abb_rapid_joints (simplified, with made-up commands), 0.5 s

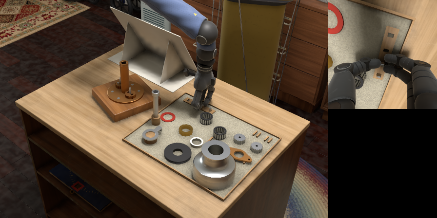R joints 85 35 -118 112 -64 -16 1, 617 -166 17, 1 -2 -100, -96 28 -2, 6, tips 0 -15 159, 15 13 160, -15 13 160. Torso joints 840. Base. Camera 2101 -10 1175, -77 -16 -62, -21 98 0
MoveAbsJ [85.4,35.0,-117.8,112.4,-63.9,-16.1,1.3], v10, fine, tool0;
g_MoveTo 5.6;
Set_thumb [0.0,-14.7,158.5];
Set_index [15.2,13.3,160.0];
Set_middle [-15.2,13.3,160.2];
Set_torso [840.3];
Set_base [0.0,0.0,0.0];

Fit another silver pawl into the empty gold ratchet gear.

g_MoveTo 0.4;
Set_thumb [0.0,-11.5,157.4];
Set_index [15.2,11.8,159.0];
Set_middle [-15.2,10.4,159.2];
